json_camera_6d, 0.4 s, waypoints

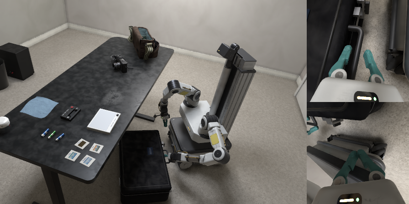R 108 209 1998, 11 98 17, -40 -12 91, 0. L 119 437 1809, -41 17 89, 90 25 36, 29. Camera 1578, 10 -79 -61
{"right": {"position": [0.108, 0.209, 1.998], "rotation": [-0.912, 0.171, -0.374, -0.395, -0.116, 0.911], "gripper": 0.000}, "left": {"position": [0.119, 0.437, 1.809], "rotation": [0.156, -0.954, 0.258, 0.898, 0.246, 0.365], "gripper": 0.029}}

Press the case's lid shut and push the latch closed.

{"right": {"position": [0.102, 0.231, 1.984], "rotation": [-0.955, 0.103, -0.276, -0.291, -0.171, 0.941], "gripper": 0.000}, "left": {"position": [0.138, 0.429, 1.766], "rotation": [0.157, -0.953, 0.260, 0.896, 0.248, 0.368], "gripper": 0.030}}
